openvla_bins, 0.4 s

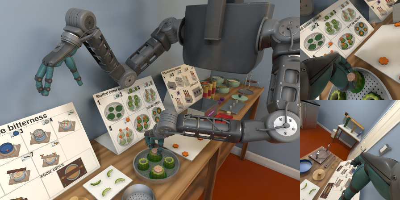R -279 -42 607, 0 92 40, -63 31 -71, 96, tips 15 -12 123, 21 106 124, 4 106 125, -13 107 122. L 25 221 847, 1 91 41, 54 34 -77, 28, tips 15 -24 125, 23 -67 125, 7 -69 126, -11 -43 56. Camera 1427, 0 -92 -40

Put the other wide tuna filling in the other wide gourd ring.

128 128 128 128 128 128 255 128 128 128 128 128 128 128 128 128 128 128 128 136 104 138 128 124 128 127 128 136 128 128 120 128 128 120 128 128 129 132
